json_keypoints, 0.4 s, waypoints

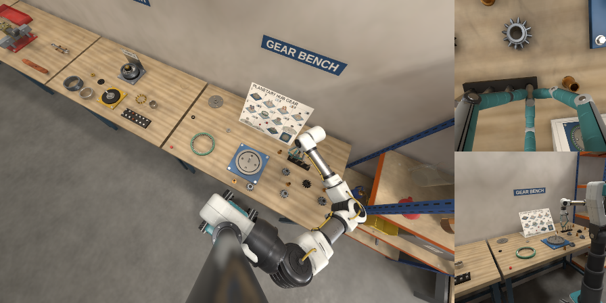R 588 -89 75, 0 0 -100, 50 87 0, 9, tips 0 -11 199, 9 5 200, -10 5 199. Base. Camera 24 27 1123, 29 22 -93, 60 -80 0
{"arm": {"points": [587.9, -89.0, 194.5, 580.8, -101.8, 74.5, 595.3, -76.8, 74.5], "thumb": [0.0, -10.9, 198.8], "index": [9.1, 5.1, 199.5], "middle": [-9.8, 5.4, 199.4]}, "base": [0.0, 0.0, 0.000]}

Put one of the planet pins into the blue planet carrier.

{"arm": {"points": [539.7, -25.3, 244.5, 534.8, -34.2, 124.5, 544.7, -16.8, 124.5], "thumb": [0.0, -0.9, 195.2], "index": [-5.2, -3.1, 193.5], "middle": [4.3, -2.7, 193.4]}}
